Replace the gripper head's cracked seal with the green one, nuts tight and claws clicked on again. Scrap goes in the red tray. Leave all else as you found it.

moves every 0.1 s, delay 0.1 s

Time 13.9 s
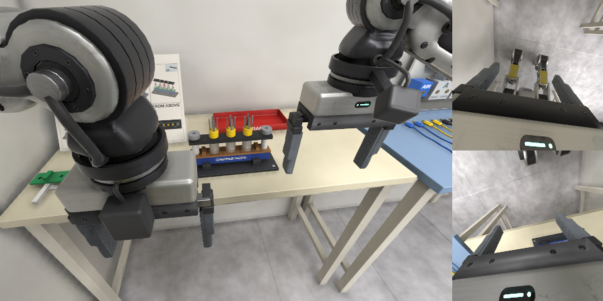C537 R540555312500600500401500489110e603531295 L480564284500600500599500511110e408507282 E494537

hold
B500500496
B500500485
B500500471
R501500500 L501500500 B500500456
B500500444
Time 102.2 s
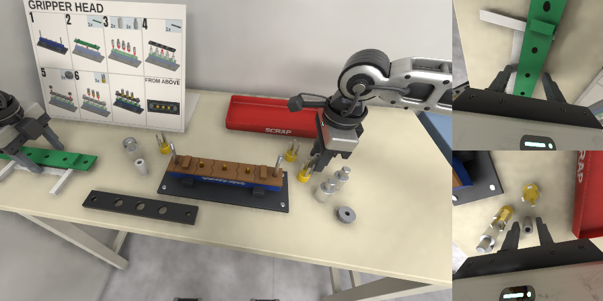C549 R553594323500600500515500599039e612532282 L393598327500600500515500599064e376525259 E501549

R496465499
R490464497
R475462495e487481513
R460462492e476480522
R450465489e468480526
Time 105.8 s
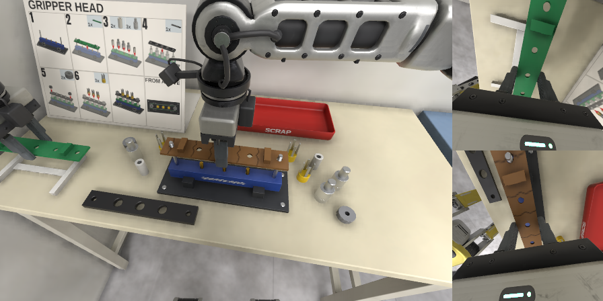C549 R500570312500600500515500599042e572518304 L393587327500600500515500599041e376523258 E501549

R500481500 L500487500
hold
hold
R500500500 L500500500
R501500501 L502499500
R507502510 L512496498
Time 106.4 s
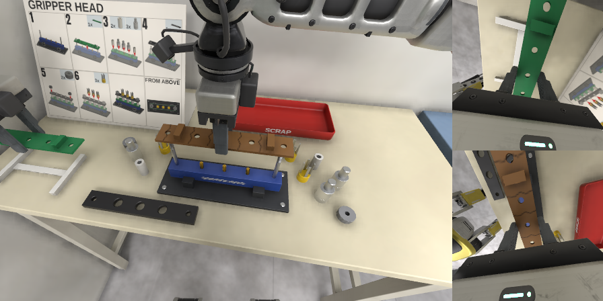C549 R500566312500600500515500599042e572516304 L393583327500600500515500599041e376522257 E501549

R514505520 L524492496
R521510530 L537487495e503490505
R525514537 L546484494
R529516542 L552482493
R531517544 L555482491
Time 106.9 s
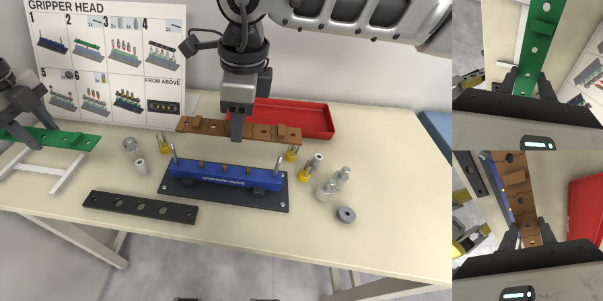C549 R511571328500600500515500599042e579521303 L413576324499600500515500599041e378518262 E501549

R531518545 L556481491
R531518545 L557482492
R530518545 L557485492e520481526
R530517545 L557488491e525479528
R528516542 L558493491
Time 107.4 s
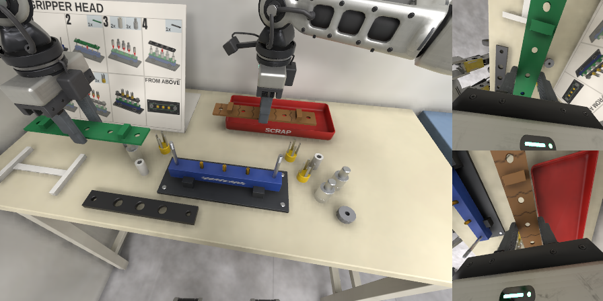C549 R528581352500600499515501599042e580526303 L444568320499600500515500599041e387509275 E501549

R526515538 L559497491
R521513531 L559500491
R515508523 L559500492e540487529
R507504512 L559500492e544487527
L558499491e546489524
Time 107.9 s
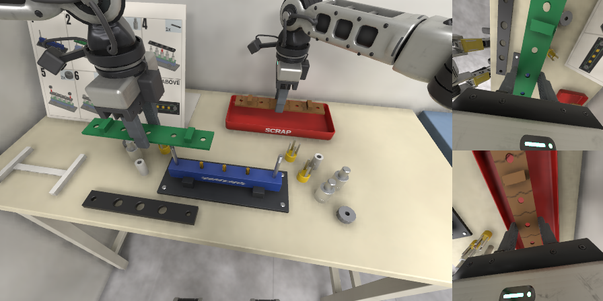C549 R538587366500600500515500599042e575529304 L475567315499600500515500599041e408502291 E501549

L555500491
L550500493
L540501495
L529502496
L515502497
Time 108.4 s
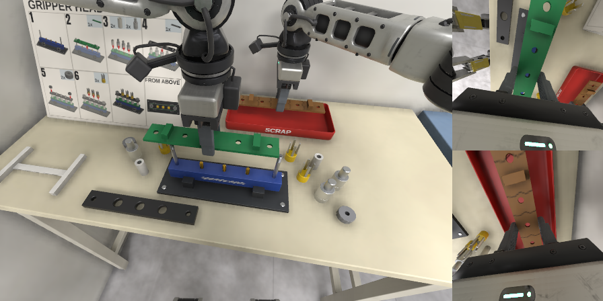C549 R538587366500600500515500599042e575530304 L498568312499600500515500599041e429500300 E501549

L505500499
hold
hold
R500512501 L500504501
R500524501499501500500 L500508501
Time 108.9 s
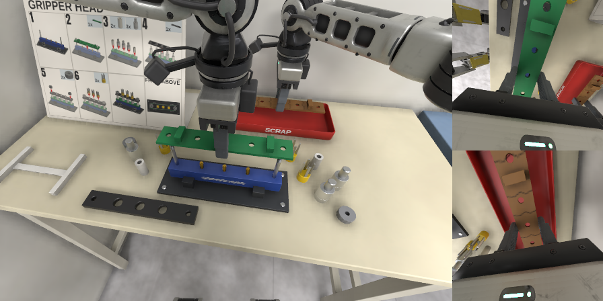C549 R538590367500600500516500599042e575530305 L500569312500600500515500599041e430500300 E501549

R500526500 L500510501
R500520500 L499509500
R499514500 L499508499
R499509500 L500506500
R500504500 L500503500
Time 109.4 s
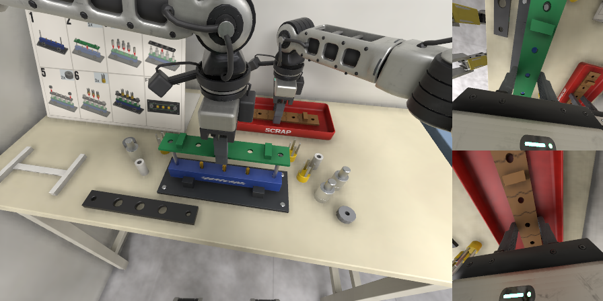C549 R538599367500600499516501599042e573535304 L500573312500600500515500599041e430502301 E501549

L500501500
hold
hold
L500509500
L500518500
L500524500e504508504
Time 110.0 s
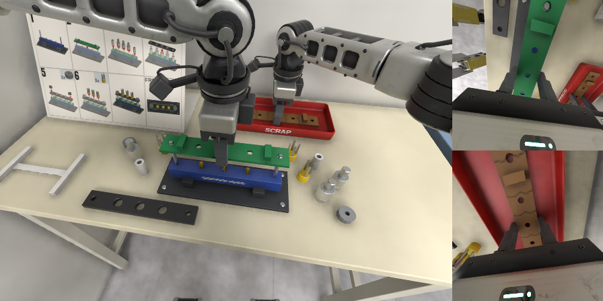C549 R538599367500600499516501599042e573536305 L500576312500600500515500599041e431504302 E501549

L500525500
L500523500
L500519500
L500513500
L500508500
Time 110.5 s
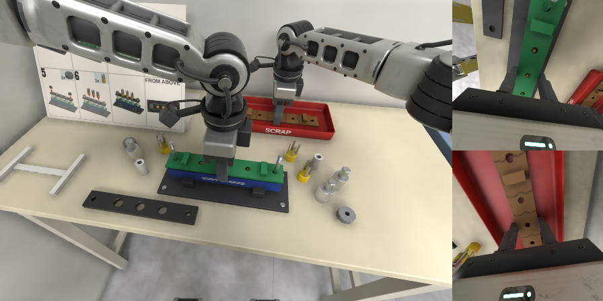C549 R538599367500600499516501599042e573536304 L500588312500600500515500599041e433509304 E501549

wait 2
L500501500
hold
R500500500500500500515 L500501500500500500514
R500500500500500500513
hold
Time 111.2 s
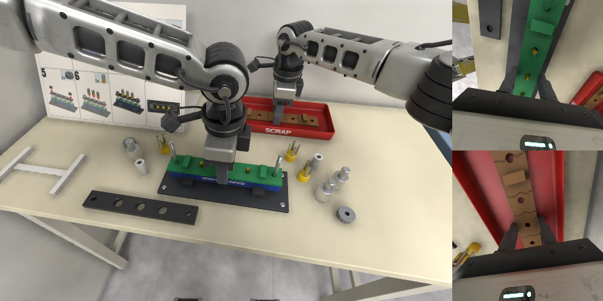C549 R538599367500600499516501599057e573536304 L500589312500600500515500599055e433510304 E501549

hold
hold
hold
R500483500 L500487500500500500487
R500467499 L498475500
R503465490 L488474501
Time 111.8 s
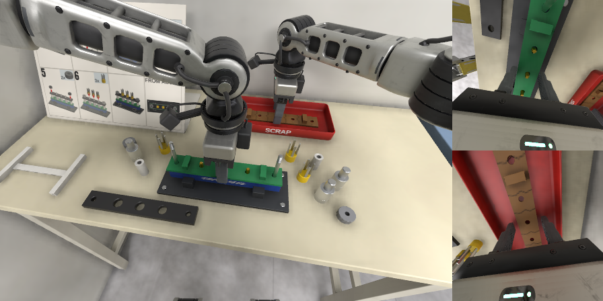C549 R538592366500600500516500599055e574532304 L500584312500600500515500599042e431507303 E501549

R508476479 L476483503
R514485465 L460492507
R518489452e550490478 L447499508e452501482
R520492445500500500500 L441503509e449503477
R519494445 L441505509e453506475
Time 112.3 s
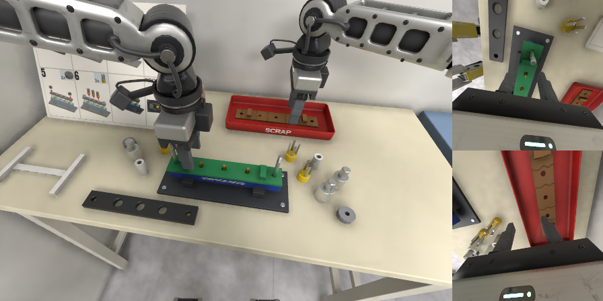C549 R546583344500600501516499599055e596526295 L475580315500600500515500599042e411506295 E501549

R518497448 L445509508
R517499453 L451512507
R514500462 L461513506
R510500472 L471510504
R505500485499499500500 L485505502
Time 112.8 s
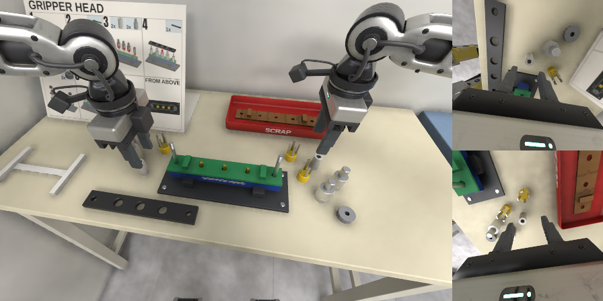C549 R553582325500600501516499599055e612526282 L454585318500600500516500599042e393512283 E501549

L495502501
hold
R500501500
R500502499500500500488 L500502500
R501512499 L500513500
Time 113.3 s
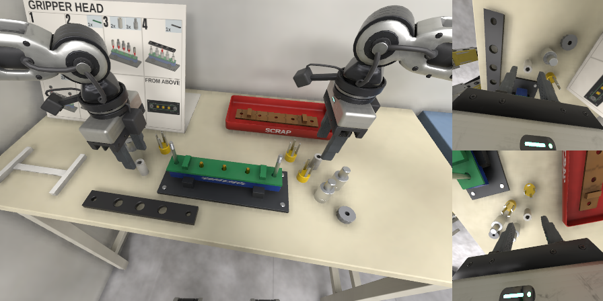C549 R553583323500600500515500599043e612526282 L453587319500600500515500599042e393512283 E501549

R501522500 L501524501
R500527500 L501524501
R500525500 L500517500e503504504
R500519500 L500509499
R500512500
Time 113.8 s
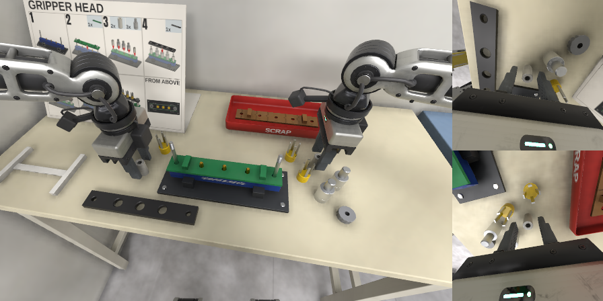C549 R554595323500600500515500599043e612531282 L453596319500600500515500599042e394516285 E501549

R500506500 L500500500
R500502500
hold
hold
R500500500500500500460
R500500500500500500460
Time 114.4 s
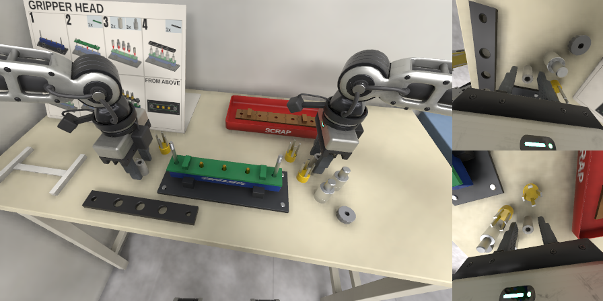C549 R554596323500600500515500599034e612532282 L453596319500600500515500599042e394516285 E501549

R500500500500500500466
hold
hold
hold
R500491500
R500482500
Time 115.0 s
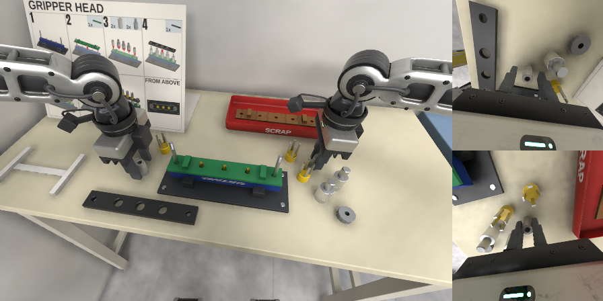C549 R554595323500600500515500599019e612532282 L453596319500600500515500599042e394516285 E501549

R500476500
R500477500
R500485500
hold
hold
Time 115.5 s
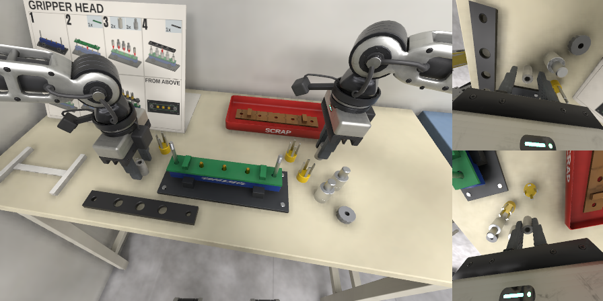C549 R554586323500600500515500599019e613528281 L453596319500600500515500599042e394516285 E501549

R500500500
R500498500
R496491498e499493501
R490481495e497489503
R481474490e493487507
R473471485
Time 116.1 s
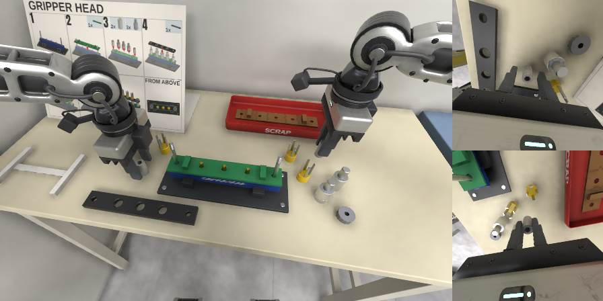C549 R551580321500600500515500599019e611524283 L453596319500600500515500599042e394516285 E501549

R467470482
R464471480
R464474480
R466478482
R471486485
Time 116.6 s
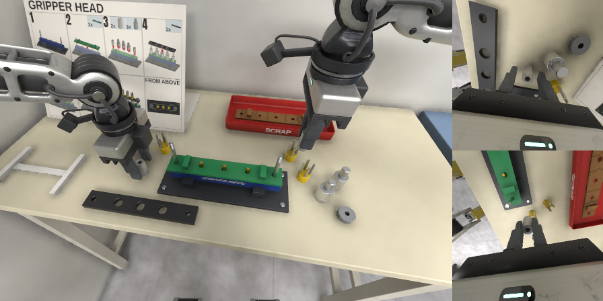C549 R533565312500600500515500599019e600517291 L453596319500600500515500599042e394516285 E501549

R478494488
R488498493
hold
hold
hold
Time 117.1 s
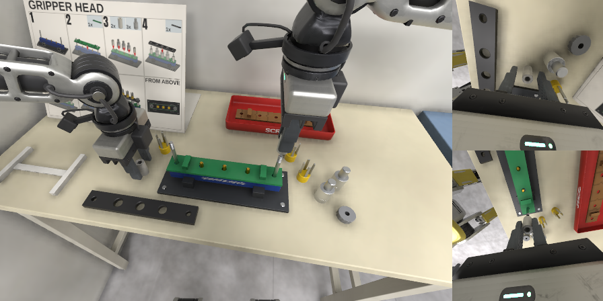C549 R525563307500600500515500599019e596515294 L453596319500600500515500599042e394516285 E501549

R500505501
R501509501
R501510501
R500508501
R500508500
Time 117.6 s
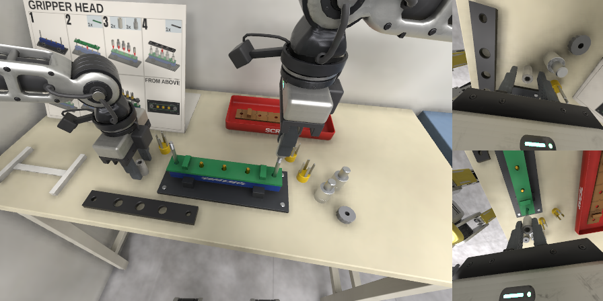C549 R525567308500600500515500599019e596517294 L453596319500600500515500599042e394516285 E501549

R500507500
hold
R500501500
hold
hold
R500513500e500502500
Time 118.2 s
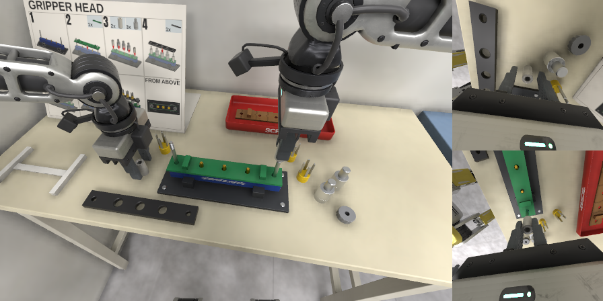C549 R525568308500600500515500599019e596518294 L453596319500600500515500599042e394516285 E501549

R500525500
R500529500
R500526500
R500519500
R500512500
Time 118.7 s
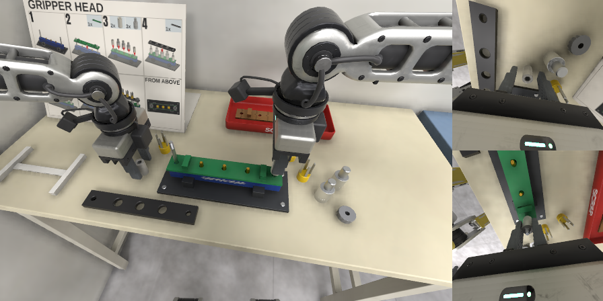C549 R525581308500600500515500599019e596523295 L453595319500600500515500599042e394516285 E501549

R500506500
hold
hold
R500501500500500500515 L500500500500500500460
L500500500500500500460
L500500500500500500466
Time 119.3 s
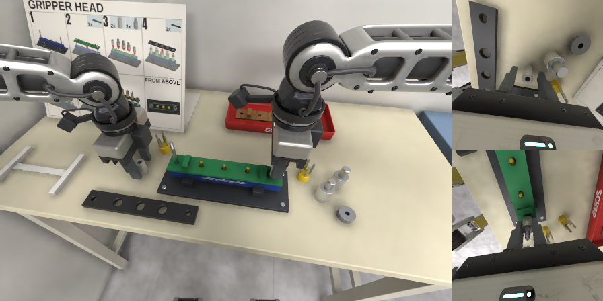C549 R525582308500600500515500599034e596524295 L453595319500600500515500599020e394516285 E501549

hold
hold
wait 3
R500494500 L500491500
R500487500 L500482500
R500483500 L500476500
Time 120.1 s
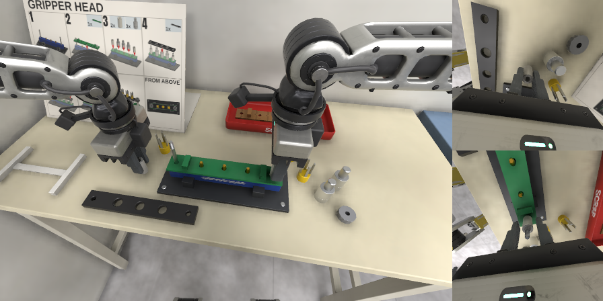C549 R525580308500600500515500599034e596523295 L453592319500600500515500599019e394514284 E501549

R500483500 L500477500
R500489500 L500485500
hold
hold
hold
R513502501500500500516 L507491499
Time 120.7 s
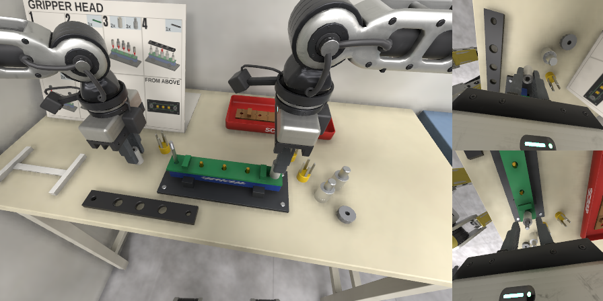C549 R525575308500600500515500599034e596521295 L453585319500600500515500599019e393512283 E501549

R528504502 L515479498
R543506502 L523468497e513481506
R551507503 L527462496e517477507
R555508504 L530460495e520477508
R553508503 L531464495e522480508
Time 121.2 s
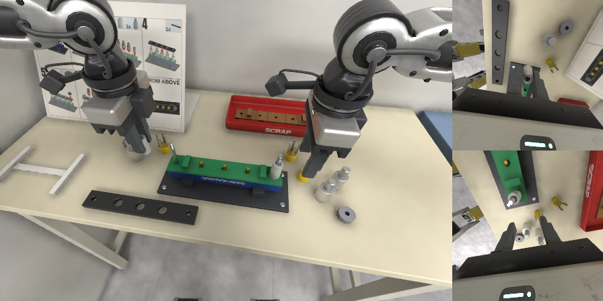C549 R547578309500600500515500599050e614524280 L465569317500600500515500599019e400503286 E501549

R543506502 L529476495e522485509
R531504501 L525488496e519491509
R516502501 L514496498e510495505
R506501501 L505500500
hold
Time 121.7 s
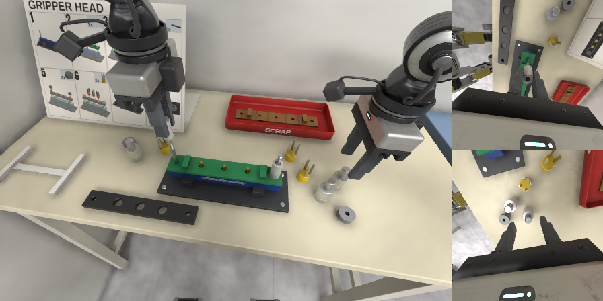C549 R562580310500600500515500599050e621526269 L475562315500600500515500599019e408498290 E501549

hold
R499514500 L499504500
R499527500 L499509500
R500532500 L500510500
R500529500 L500508500
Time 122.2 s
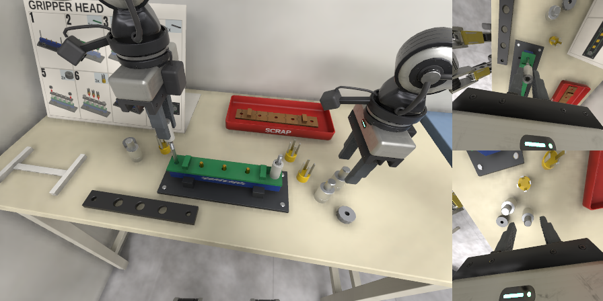C549 R562589310500600500515500599050e621529270 L475565315500600500515500599019e408499290 E501549

R500522500 L500507500
R500515500 L500507500
R500507500
hold
L500500500
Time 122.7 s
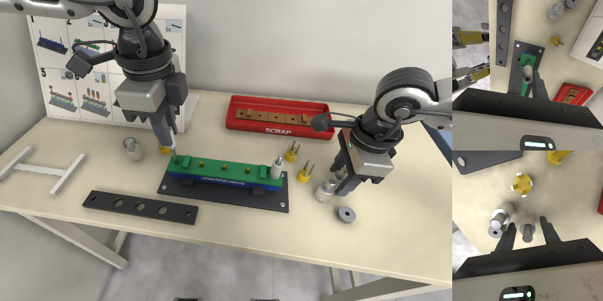C549 R562596310500600500515500599050e621532270 L475568315500600500515500599019e408501291 E501549

hold
R500500500 L500503500
L500513500
L500525500
L500529500
L500526500
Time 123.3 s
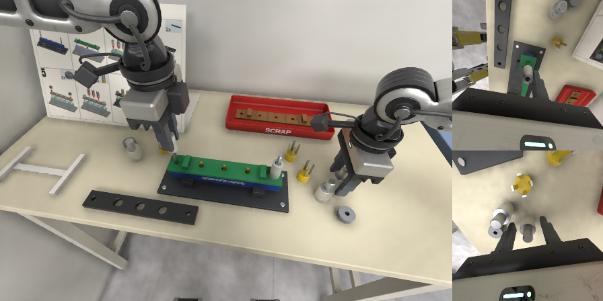C549 R562596310500600500515500599050e621532270 L475576315500600500515500599019e409504293 E501549

L500519500
L500512500
L500506500
hold
hold
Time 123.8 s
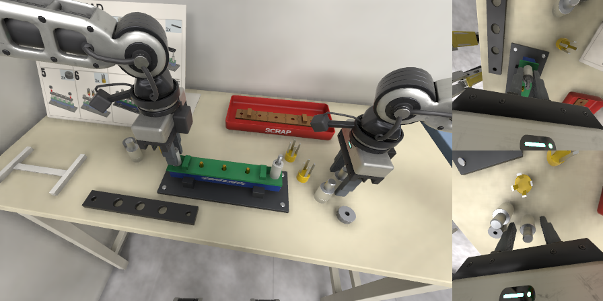C549 R562596310500600500515500599050e621532270 L475582315500600500515500599019e409507294 E501549

R500500500500500500460 L500501500500500500515
R500500500500500500460
R500500500500500500465
hold
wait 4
R500486500 L500494500
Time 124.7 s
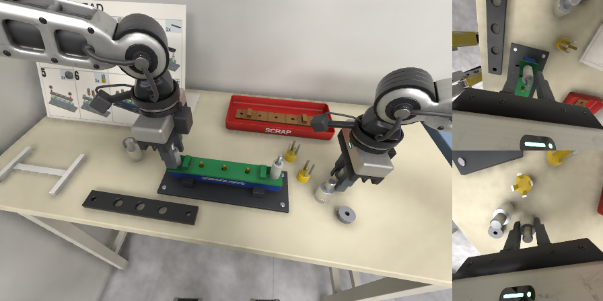C549 R562596310500600500515500599027e621532270 L475582315500600500515500599034e409507294 E501549

R500472500 L500488500e498491496
R500463500 L500483500
R500463500e500484499 L500483500
R500476500 L500490500
L500496500
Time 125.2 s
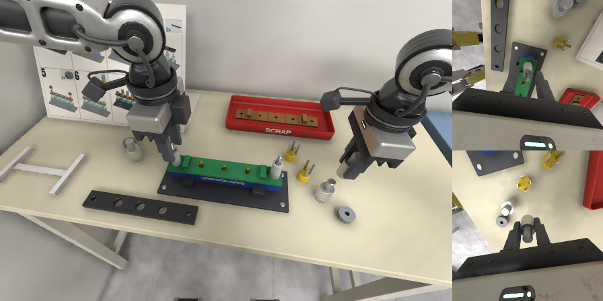C549 R562581310500600501515499599027e621526269 L475576315500600501515500599034e409503292 E501549

R500500500
L500500500
R498499500 L498501500500500500516
R490493500 L489503505
R480486501 L478504510
